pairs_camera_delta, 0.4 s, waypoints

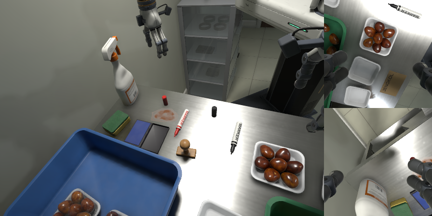R -24 -231 696, 16 68 72, 49 58 -65, 83, tips 0 -54 146, 12 46 147, -12 46 147. L 259 -10 311, 18 65 74, 16 -76 63, 84, tips 0 55 146, 12 -47 147, -12 -47 147. Camera 545, -18 -65 -74

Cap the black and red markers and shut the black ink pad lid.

R: position x=+29 y=+35 z=-16 rotation rx=-2.4 ry=-4.6 rz=-4.1 grip=-30 thumb thumb_x=+0 thumb_y=+14 thumb_z=+0 index index_x=+0 index_y=-18 index_z=+0 middle middle_x=+0 middle_y=-18 middle_z=+0 | L: position x=-5 y=+8 z=+35 rotation rx=+3.5 ry=+10.8 rz=+13.0 grip=-29 thumb thumb_x=+0 thumb_y=-13 thumb_z=+0 index index_x=+0 index_y=+18 index_z=+0 middle middle_x=+0 middle_y=+18 middle_z=+0
